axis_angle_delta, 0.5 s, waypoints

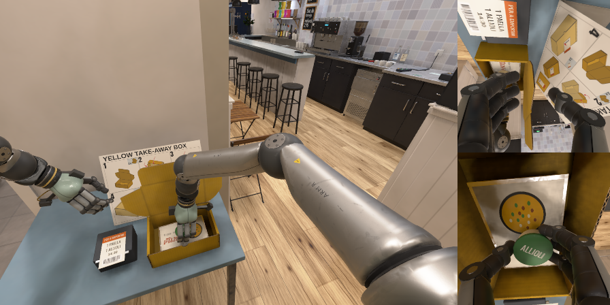R 620 -35 70, -1 17 -98, -100 2 1, 48, tips 0 -35 145, 23 16 146, 0 31 146, -23 26 146. L 714 195 243, 14 -55 -82, 99 6 13, 42, tips 0 31 145, 23 -29 146, 0 -29 146, -23 -29 146. Base. Camera 137 -31 732, 77 -29 -56, -35 -94 0

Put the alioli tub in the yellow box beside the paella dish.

right position: 0.0 0.0 -1.1; rotation: 0.24 -0.97 -0.06 0.2; gripper: 5.1; thumb: 0.0 -0.2 0.0; index: 0.0 0.1 0.0; middle: 0.0 0.1 0.0; ring: 0.0 0.2 0.0
left position: 0.0 0.0 0.0; gripper: 4.1; thumb: 0.0 0.0 0.0; index: 0.0 0.1 0.0; middle: 0.0 0.1 0.0; ring: 0.0 0.0 0.0
base: 0.0 0.0 0.0
